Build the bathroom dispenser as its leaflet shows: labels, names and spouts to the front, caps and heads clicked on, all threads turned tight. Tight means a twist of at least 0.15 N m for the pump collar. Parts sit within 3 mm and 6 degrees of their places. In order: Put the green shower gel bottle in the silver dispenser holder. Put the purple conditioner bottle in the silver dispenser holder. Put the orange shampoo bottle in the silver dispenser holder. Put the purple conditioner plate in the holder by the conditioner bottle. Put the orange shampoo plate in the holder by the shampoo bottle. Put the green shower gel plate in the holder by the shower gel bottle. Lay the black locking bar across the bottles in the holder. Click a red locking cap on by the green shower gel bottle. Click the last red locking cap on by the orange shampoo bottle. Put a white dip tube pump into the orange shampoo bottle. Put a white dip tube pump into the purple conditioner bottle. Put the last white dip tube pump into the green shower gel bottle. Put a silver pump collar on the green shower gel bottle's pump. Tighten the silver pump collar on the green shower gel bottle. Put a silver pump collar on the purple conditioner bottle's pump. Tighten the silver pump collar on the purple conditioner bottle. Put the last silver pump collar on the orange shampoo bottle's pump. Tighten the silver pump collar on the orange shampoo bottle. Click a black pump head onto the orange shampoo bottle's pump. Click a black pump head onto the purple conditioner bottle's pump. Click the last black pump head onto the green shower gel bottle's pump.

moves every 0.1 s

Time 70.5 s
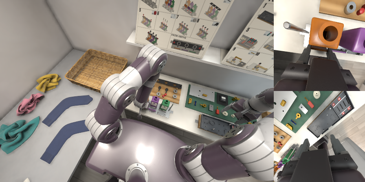C559 R632652301500600501560501420074e594545272 L512693333510596526593500464055e514570326

L497506500
L498505499
L499502499
hold
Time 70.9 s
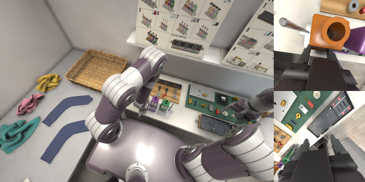C559 R632652301500600501560501420074e594545272 L511695333510596527593500464055e515573326

hold
L499504500
L499507500
L499505499
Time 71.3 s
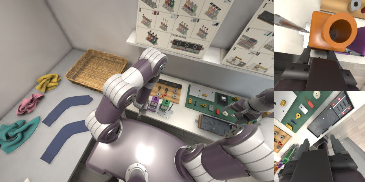C559 R632652301500600501560501420074e594545272 L511697333510596527593500464055e515574327

L499501499
hold
hold
L499500499500500499510
L499500499500500499508
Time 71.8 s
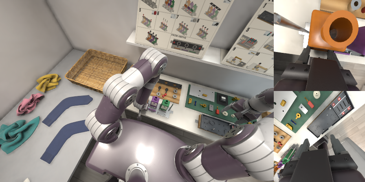C559 R632652301500600501560501420074e594545272 L511697333511596527593500464065e515575327

hold
hold
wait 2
L499491500
L499484500
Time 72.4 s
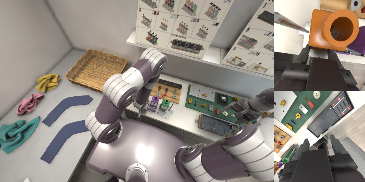C559 R632652301500600501560501420074e594545272 L511696333511596527593500464063e515574327

L499481500498500498500
L499483499497500497500
L497487501496500496500
L491492502496500496509
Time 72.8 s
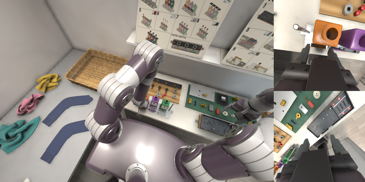C559 R632652301500600501560501420074e594545273 L511690333514596524593495464063e509566327

L480496507
L468499512
L457500517501500501500
L452501522502500502500
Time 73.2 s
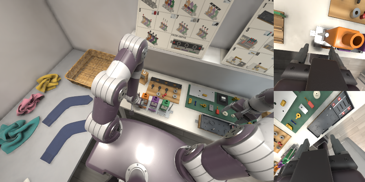C559 R632652301500600501560501420074e594545272 L499689337516596522593492464072e495565335

L452501528503500503500
L455501534502500503500
L463501540502500503500
L470501545502500503500
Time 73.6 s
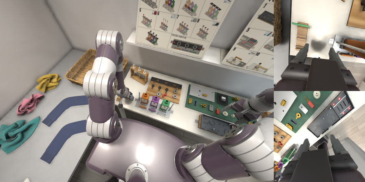C559 R632652301500600501560501420074e594545272 L482690351514596524593496464072e474565342

L476501546502500503500
L480500543502500503500
L485500532502500502500
L490499521
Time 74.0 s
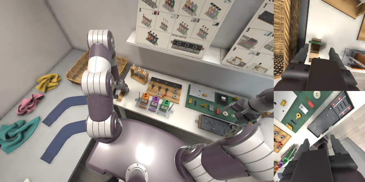C559 R632652301500600501560501420074e594545272 L473690367511596526593499463072e467566344

L495499511501500501500
hold
hold
hold
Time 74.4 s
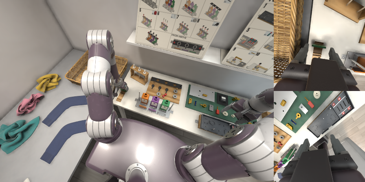C559 R632652301500600501560501420074e594544272 L472690370510596527593500463072e466567344

hold
L499505500
L499510501
L499513501
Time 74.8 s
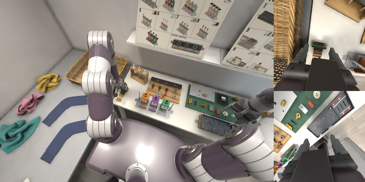C559 R632652301500600501560501420074e594544272 L472692371510596527593500463072e466569346

L500514500500500501500
L500512500
L500509499
L499504500
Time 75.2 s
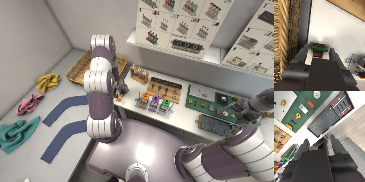C559 R632652301500600501560501420074e594544272 L472698371510596527593501463072e466574348

L499501499
hold
L500499499500500500472
L500499499
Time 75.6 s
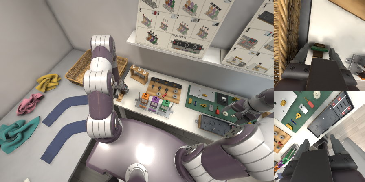C559 R632652301500600501560501420074e594544272 L472698371510596527593501463070e466574348

hold
hold
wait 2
L500494499
L500488499
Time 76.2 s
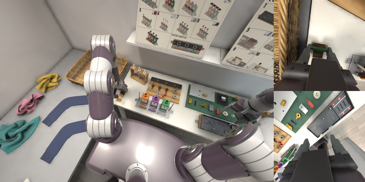C559 R632652301500600501560501420074e594544272 L472697371510596527593501463055e466573348

L500483499
L501482496
L507485482
L514488467
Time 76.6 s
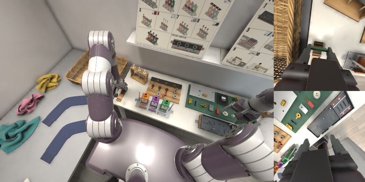C559 R632652301500600501560501420074e594544272 L473691368509596527593501463055e468567344

L519490457
L522490452500500499500
L525491452e528493490
Re500501500 L528492454e537496490
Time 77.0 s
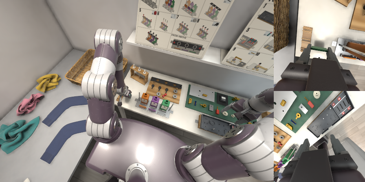C559 R632652301500600501560501420074e594545273 L482687350510596527593501463055e477563339

Re499501499 L535494461e547497482
L543497468e553498472
L548498474
L550499477499500498500
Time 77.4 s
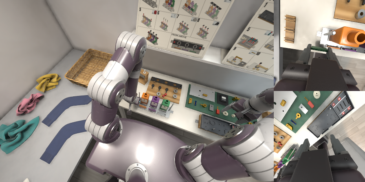C559 R632651301500600501560501420074e593544272 L499684336509596527593502464055e499561329

L552499480
L552499480
L552499481500500499500
L552499481
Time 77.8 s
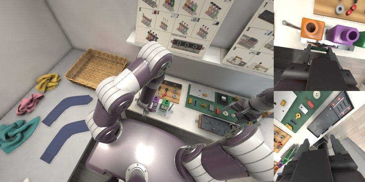C559 R632651301500600501560501420074e593544272 L520684328510596528593501464055e516560313

L551499481
L550501481
L546508484
L539516488
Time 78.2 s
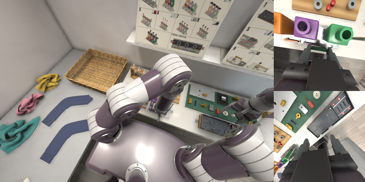C559 R632651301500600501560501420074e593544272 L540686321510596528593501464055e526562302

L525518494499500498500
L512515498
L504508500
L500503500
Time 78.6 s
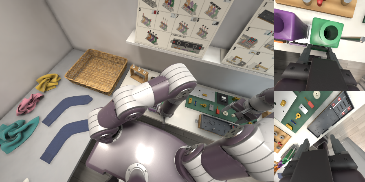C559 R632651301500600501560501420074e593544272 L547692320511596527593499464055e531568301

hold
hold
hold
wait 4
L498502499500500501500
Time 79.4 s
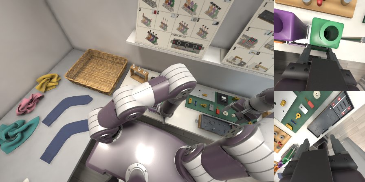C559 R632651301500600501560501420074e593544272 L547692320511596527593499464055e531569301

L498504499
L498505499
L499504499
L499503500
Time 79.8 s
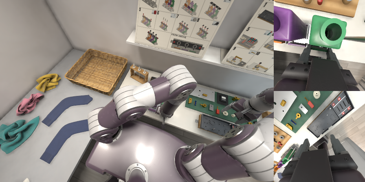C559 R632651301500600501560501420074e593544272 L547694320511596527593500464055e532570301

hold
hold
Re503497502 L498500500
L498498500
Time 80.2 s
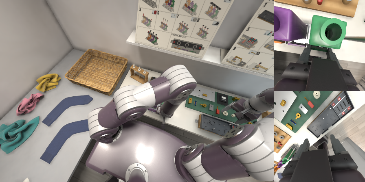C559 R632652301500600501560501420074e594545273 L547694320511596527593500464055e533570301

L498501500
L498504499
L498504499
L498504499
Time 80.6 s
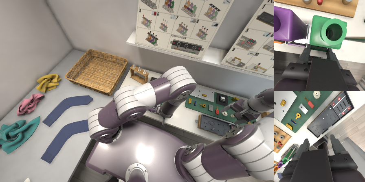C559 R632653301500600501560501420074e594545273 L547695320511596527594499465055e533572302

hold
hold
L497501499
L497498499
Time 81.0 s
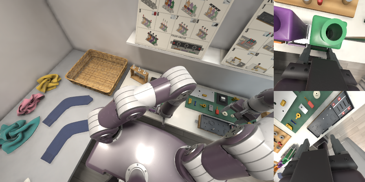C559 R632653301500600501560501420074e594545273 L547695320511596527594499465055e533571301

L497501499
L498504500
hold
L499500499
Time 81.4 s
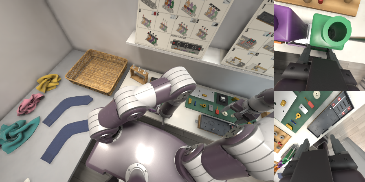C559 R632653301500600501560501420074e594545273 L546696320510596527593500464055e533572302

hold
hold
L499503499
L499506499
hold
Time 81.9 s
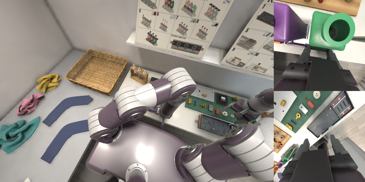C559 R632653301500600501560501420074e594545273 L546698320510596527593500465055e534574301

hold
hold
L499500500500501500510
L499500500500501500508
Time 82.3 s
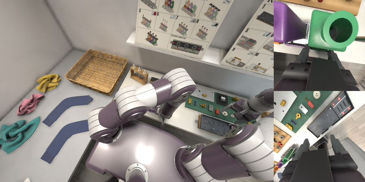C559 R632653301500600501560501420074e594545273 L546698320510596527593500464065e534574302

hold
hold
L499499499
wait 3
L498491500
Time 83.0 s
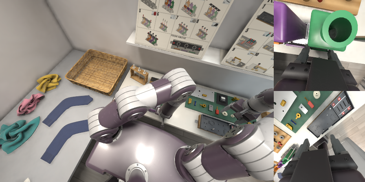C559 R632653301500600501560501420074e594545273 L546698320510596527593500464063e534574302

L498484500
L499482499498500499500
L500486499496499498500
L501490498493499496500
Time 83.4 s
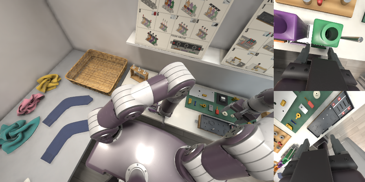C559 R632653301500600501560501420074e594545273 L547691320512597523593497464063e530568302

L501493497491500495500
L501494496490500495500
L500492497490500495500
L499485498
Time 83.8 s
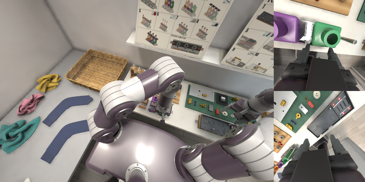C559 R632653301500600501560501420074e594545273 L547689319519598510593486465063e522566305

L498477499
L500465499499500500500
Re500501500 L500455500e483463493
Re500501500 L500449506500501501500e480460494
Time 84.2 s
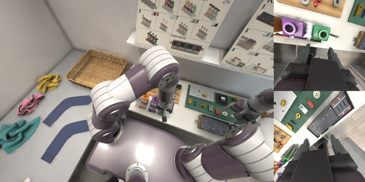C559 R632653301500600501560501420074e594546273 L547673319519598509593485466063e515555302

L500450513500504501500
L502464528500515503500
L504479541500528506500
L505495551501534508500
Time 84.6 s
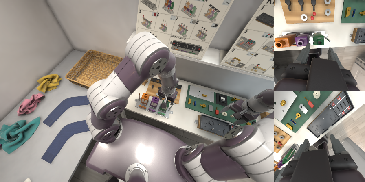C559 R632654301500600501560501420074e594546273 L549661332516599505581490442063e507547305

L505507553502533507500
L505517551503531506500
L504522549503529506500
L504526547504528505500
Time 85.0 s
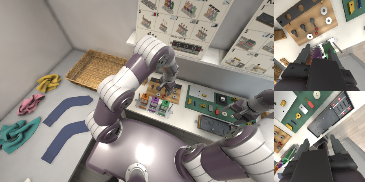C559 R632654301500600501560501420074e594546272 L551668353508600501548497413063e511557318

L504529547505528504500
L505529547505528503500
L505530547506528503500
L506530547506527503500
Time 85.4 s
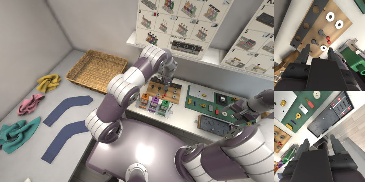C559 R632654301500600501560501420074e594546272 L553680372504600504510504401063e516574330

L506529546506527502500
L505527543506526501500
L504525539507523501500
L504519530506518500500
